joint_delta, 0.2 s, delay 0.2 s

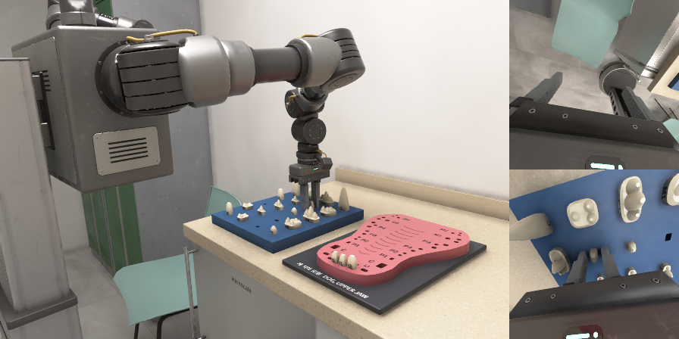R joints 95 12 -117 84 -65 7 75, 562 -133 40, 0 -1 -100, -100 6 0, 27. L joints -23 130 19 118 -63 27 140, 414 457 268, 0 0 -100, 0 -100 0, 110. Torso joints 812. Base. Camera -233 -853 400, 62 75 -23, 76 -65 -5

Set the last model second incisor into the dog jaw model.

R500499500499500501499473 B500500500
